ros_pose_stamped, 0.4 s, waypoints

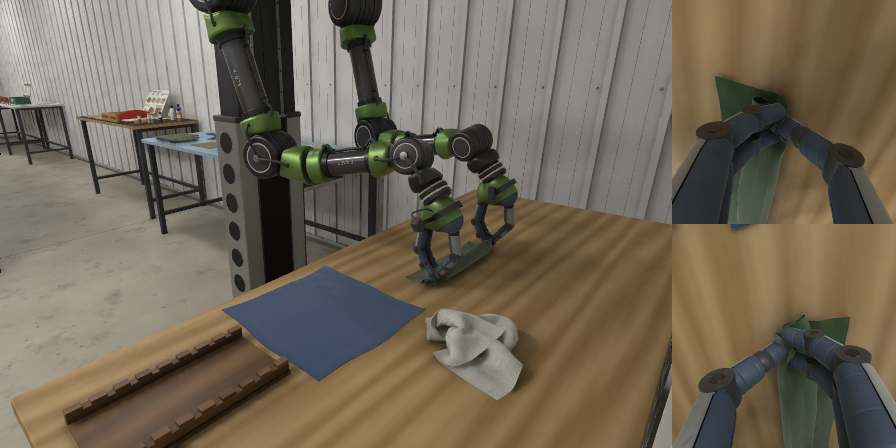R 591 -101 898, 2 0 -100, -100 0 -2, 0, tips 0 -5 145, 12 7 146, -12 8 146. L 599 138 898, 2 0 -100, 100 7 2, 0, tips 0 2 145, 12 -8 147, -12 -9 146. Base. Camera 980 -808 1279, -65 68 -34, 73 69 -1
right_pose: {position: {x: 0.5910, y: -0.1007, z: 0.8983}, orientation: {x: -0.709, y: 0.705, z: -0.009, w: 0.007}}
right_gripper: {position: 0.0000}
right_thumb: {thumb_x: 0.0000, thumb_y: -0.0046, thumb_z: 0.1447}
right_index: {index_x: 0.0115, index_y: 0.0071, index_z: 0.1461}
right_middle: {middle_x: -0.0115, middle_y: 0.0081, middle_z: 0.1464}
left_pose: {position: {x: 0.5992, y: 0.1378, z: 0.8980}, orientation: {x: 0.680, y: 0.733, z: 0.008, w: 0.007}}
left_gripper: {position: 0.0000}
left_thumb: {thumb_x: 0.0000, thumb_y: 0.0017, thumb_z: 0.1448}
left_index: {index_x: 0.0115, index_y: -0.0081, index_z: 0.1466}
left_middle: {middle_x: -0.0115, middle_y: -0.0094, middle_z: 0.1459}
base: {forward: 0.0000, left: 0.0000, turn_left: 0.000}

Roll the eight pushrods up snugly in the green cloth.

right_pose: {position: {x: 0.5793, y: -0.1009, z: 0.9079}, orientation: {x: -0.708, y: 0.705, z: -0.024, w: 0.022}}
right_thumb: {thumb_x: 0.0000, thumb_y: 0.0202, thumb_z: 0.1296}
right_index: {index_x: 0.0115, index_y: -0.0127, index_z: 0.1364}
right_middle: {middle_x: -0.0115, middle_y: -0.0116, middle_z: 0.1369}
left_pose: {position: {x: 0.5871, y: 0.1381, z: 0.9078}, orientation: {x: 0.680, y: 0.733, z: 0.025, w: 0.021}}
left_thumb: {thumb_x: 0.0000, thumb_y: -0.0230, thumb_z: 0.1283}
left_index: {index_x: 0.0115, index_y: 0.0131, index_z: 0.1356}
left_middle: {middle_x: -0.0115, middle_y: 0.0102, middle_z: 0.1362}
base: {forward: 0.0000, left: 0.0001, turn_left: 0.000}
